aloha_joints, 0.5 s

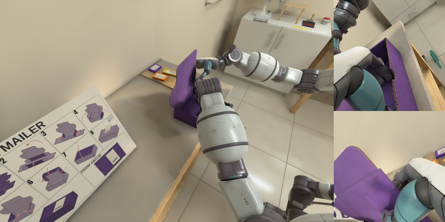R joints 66 31 -32 87 90 -41 32, 849 -43 934, -7 95 -31, 100 8 1, 27, tips 21 36 152, 30 83 154, 6 84 154. L joints 73 28 -45 97 64 -72 -33, 751 18 824, 14 2 -99, -24 97 -2, 68, tips 21 -13 153, 30 -102 155, 6 -102 154. Torso joints 417. Base. Camera 581 588 1416, 38 -56 -74, -82 -58 2
[1.268, 0.491, -0.784, 1.686, 1.112, -1.261, -0.575, 0.57, 0.021, -0.013, 0.153, 0.030, -0.102, 0.155, 0.006, -0.102, 0.154, 1.143, 0.537, -0.565, 1.517, 1.575, -0.715, 0.554, 0.23, 0.021, 0.036, 0.152, 0.030, 0.083, 0.154, 0.006, 0.084, 0.154, 0.417, 0.000, 0.000, 0.000]

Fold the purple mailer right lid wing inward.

[1.255, 0.489, -0.787, 1.673, 1.109, -1.245, -0.587, 0.58, 0.025, -0.014, 0.154, 0.030, -0.105, 0.155, 0.006, -0.103, 0.154, 1.147, 0.534, -0.566, 1.510, 1.575, -0.716, 0.553, 0.16, 0.022, 0.040, 0.152, 0.030, 0.079, 0.154, 0.006, 0.080, 0.154, 0.417, 0.000, 0.000, 0.000]
